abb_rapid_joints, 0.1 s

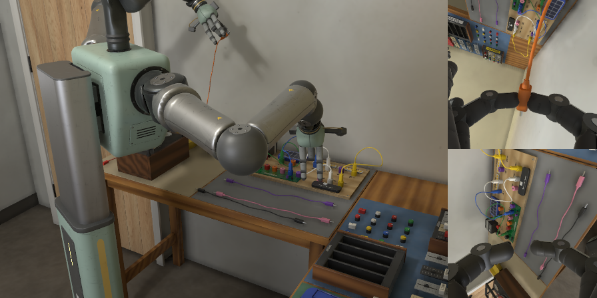R joints 104 101 -98 130 -51 8 -101, 479 -346 285, 56 44 -71, -49 -52 -70, 16, tips 0 -18 129, 23 102 129, 0 16 131, -23 101 131. L joints 134 59 -110 88 -63 46 -3, 600 259 504, 28 -66 -70, 82 55 -19, 6, tips 0 14 128, 23 -78 145, 0 -10 130, -23 -78 146. Torso joints 779. Base. Camera -466 -1261 849, 52 75 -40, 82 -57 -3
T_ROB_R: MoveAbsJ [103.9,100.7,-97.5,129.8,-51.3,7.8,-101.2], vmax, fine, tool0;
T_ROB_R: g_MoveTo 16.4;
T_ROB_R: Set_thumb [0.0,-18.3,128.6];
T_ROB_R: Set_index [23.0,102.3,129.3];
T_ROB_R: Set_middle [0.0,15.8,130.8];
T_ROB_R: Set_ring [-23.0,101.1,130.5];
T_ROB_L: MoveAbsJ [133.8,58.9,-110.5,88.2,-62.5,45.8,-2.7], vmax, fine, tool0;
T_ROB_L: g_MoveTo 6.1;
T_ROB_L: Set_thumb [0.0,13.6,127.9];
T_ROB_L: Set_index [23.0,-77.8,145.4];
T_ROB_L: Set_middle [0.0,-10.2,129.8];
T_ROB_L: Set_ring [-23.0,-77.5,145.5];
Set_torso [778.7];
Set_base [0.0,0.0,0.0];

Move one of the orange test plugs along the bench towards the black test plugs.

T_ROB_R: MoveAbsJ [103.9,100.8,-97.6,129.9,-51.2,7.7,-101.3], vmax, fine, tool0;
T_ROB_R: g_MoveTo 16.5;
T_ROB_R: Set_thumb [0.0,-18.5,129.2];
T_ROB_R: Set_index [23.0,102.3,129.4];
T_ROB_R: Set_middle [0.0,16.6,130.9];
T_ROB_R: Set_ring [-23.0,103.3,127.6];
T_ROB_L: MoveAbsJ [133.9,60.9,-106.9,98.8,-60.1,41.3,6.4], vmax, fine, tool0;
T_ROB_L: g_MoveTo 0.0;
T_ROB_L: Set_thumb [0.0,-0.3,117.9];
T_ROB_L: Set_index [23.0,-78.3,144.6];
T_ROB_L: Set_middle [0.0,9.8,117.5];
T_ROB_L: Set_ring [-23.0,-77.4,145.6];
